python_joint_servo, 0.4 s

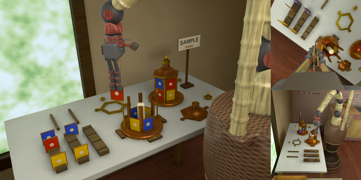R joints -43 4 32 97 0 46 3, 411 360 1036, 1 2 -100, 64 -77 -1, 3. Torso joints 257. Base. Camera -402 743 1444, 78 -45 -43, -52 -86 -5
arm.servo_j([-0.754, 0.075, 0.560, 1.685, 0.008, 0.801, 0.051])
arm.gripper.move(0.003)
torso.move(0.257)
base.move(0.000, 0.000, 0.000)

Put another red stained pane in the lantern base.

arm.servo_j([-0.663, 0.001, 0.604, 1.795, -0.005, 0.736, 0.156])
arm.gripper.move(0.000)
